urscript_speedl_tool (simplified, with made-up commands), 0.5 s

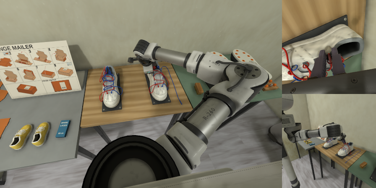R 55 500 548, 22 89 39, -12 -38 92, 13. Base. Head -9 54. Camera 618, 0 80 59, 100 0 0

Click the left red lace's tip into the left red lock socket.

speedl(in_tool([0.008, 0.000, -0.006, 0.01, 0.09, -0.01]), a=5)
rq_move(254)
set_base([0.000, 0.000, 0.000])
set_head([0.00, 0.00])
